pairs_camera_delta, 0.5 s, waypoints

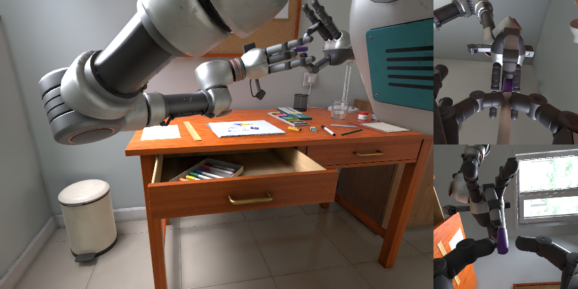R 233 -265 637, -98 5 -17, 0 -95 -32, 22, tips 0 -21 129, 23 103 129, 0 19 131, -23 103 129. L 206 -252 633, 94 -32 7, -17 -32 93, 4, tips 0 13 130, 23 -77 145, 0 -9 131, -23 -77 146. Base. Camera 1013, 0 -95 -32

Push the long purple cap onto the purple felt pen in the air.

R: position x=-3 y=+1 z=-1 grip=-10 thumb thumb_x=+0 thumb_y=+1 thumb_z=+0 index index_x=+0 index_y=+0 index_z=+0 middle middle_x=+0 middle_y=-10 middle_z=+0 ring ring_x=+0 ring_y=+0 ring_z=+0 | L: grip=-4 thumb thumb_x=+0 thumb_y=-8 thumb_z=-5 index index_x=+0 index_y=+0 index_z=+1 middle middle_x=+0 middle_y=+12 middle_z=-8 ring ring_x=+0 ring_y=+0 ring_z=+0
